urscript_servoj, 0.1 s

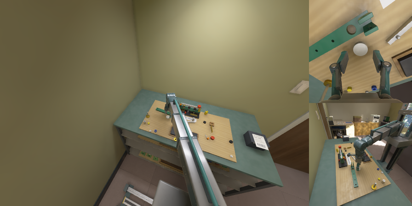R joints -26 86 158 110 0 -86 58, 701 320 58, 0 0 -100, -52 -85 0, 57. Torso joints 629. Base. Camera 32 201 844, 68 27 -69, 37 -93 0
servoj([-0.4584, 1.4975, 0.158, 0.110, -0.0027, -1.5001, 1.0093])
rq_move(104)
set_torso([0.629])
set_base([0.000, 0.000, 0.0000])

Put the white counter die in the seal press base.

servoj([-0.4584, 1.4748, 0.158, 0.111, -0.0027, -1.4774, 1.0096])
